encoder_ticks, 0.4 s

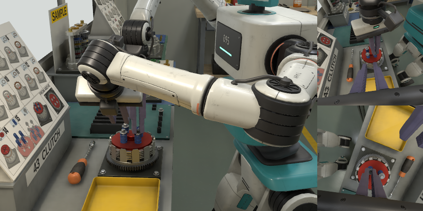R joints 136 -10 -132 91 -32 55 151, 399 51 115, 0 0 -100, 100 2 0, 9. L joints 93 57 -83 92 -47 80 -67, 451 158 196, -15 -69 -71, -98 20 0, 20. Torso joints 356. Base. Camera 484 970 549, -14 -92 -37, -99 15 0
3591,1934,547,3079,1683,2677,3769,9,3102,2697,1099,3095,1511,2961,1288,20,356,0,0,2048

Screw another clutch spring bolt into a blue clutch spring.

3591,1934,544,3079,1684,2675,3772,19,3102,2696,1099,3095,1511,2961,1288,20,356,0,0,2048
